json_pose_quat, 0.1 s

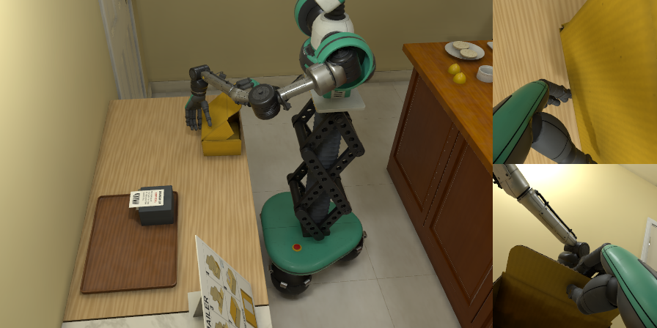R 365 7 1077, 93 24 -28, 29 0 96, 0, tips 16 44 121, 21 56 124, 4 55 124, -12 55 122, -28 57 109. L 498 54 981, -16 61 -78, -41 68 61, 96, tips 15 12 123, 21 -105 125, 4 -106 125, -13 -107 122, -28 -105 102. Base. Camera 474 1592 2126, -7 -75 -66, -100 9 0
{"right": {"position": [0.365, 0.007, 1.077], "rotation": [0.349, 0.511, 0.615, 0.488], "gripper": 0.000, "thumb": [0.016, 0.044, 0.121], "index": [0.021, 0.056, 0.124], "middle": [0.004, 0.055, 0.124], "ring": [-0.012, 0.055, 0.122], "little": [-0.028, 0.057, 0.109]}, "left": {"position": [0.498, 0.054, 0.981], "rotation": [0.007, 0.226, -0.915, -0.333], "gripper": 0.096, "thumb": [0.015, 0.012, 0.123], "index": [0.021, -0.105, 0.125], "middle": [0.004, -0.106, 0.125], "ring": [-0.013, -0.107, 0.122], "little": [-0.028, -0.105, 0.102]}, "base": [0.000, 0.000, 0.000]}

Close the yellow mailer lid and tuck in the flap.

{"right": {"position": [0.361, 0.008, 1.071], "rotation": [0.401, 0.476, 0.583, 0.523], "thumb": [0.018, 0.069, 0.108], "index": [0.020, 0.032, 0.111], "middle": [0.005, 0.047, 0.119], "ring": [-0.012, 0.054, 0.121], "little": [-0.028, 0.056, 0.108]}, "left": {"position": [0.498, 0.055, 0.980], "rotation": [0.008, 0.225, -0.915, -0.334], "thumb": [0.015, 0.013, 0.123], "index": [0.021, -0.106, 0.124], "middle": [0.004, -0.107, 0.125], "little": [-0.028, -0.104, 0.103]}}
